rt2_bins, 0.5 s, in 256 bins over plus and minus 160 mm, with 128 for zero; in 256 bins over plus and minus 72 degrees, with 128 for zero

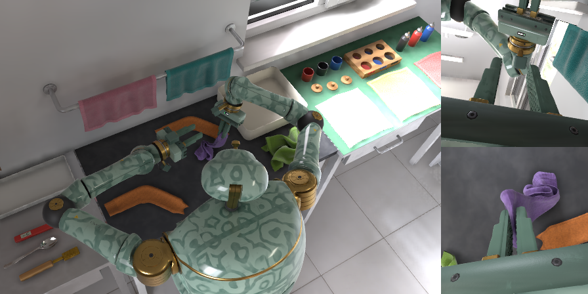R 480 -201 156, -15 31 -94, 90 43 0, 7. L 454 -72 283, 14 -99 -5, 99 14 -1, 32. Base. Camera -289 329 1451, 46 -32 -83, -49 -87 6

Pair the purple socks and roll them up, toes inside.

0 96 109 89 128 128 131 244 128 128 128 128 128 128 180 128 128 128
